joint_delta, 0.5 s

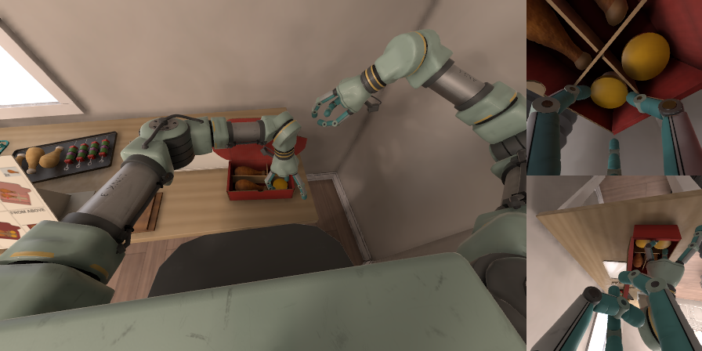R joints 76 60 -65 103 -107 84 56, 540 -248 259, 28 50 -82, -79 61 10, 24, tips 0 28 101, 13 8 147, -14 7 146. L joints 77 -5 -98 75 -119 91 32, 428 -137 56, -15 -9 -98, 93 -36 -11, 88, tips 0 29 146, 41 -22 146, -70 -41 146. Torso joints 455. Base. Head -8 56. Camera 97 -12 628, 55 -7 -83, -13 -99 0

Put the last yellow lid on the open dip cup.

R500500500500500500500499t500500500i500500500m501500501 L498496499495500498500485t500499500i497503500m500500500 B500500500 E501500
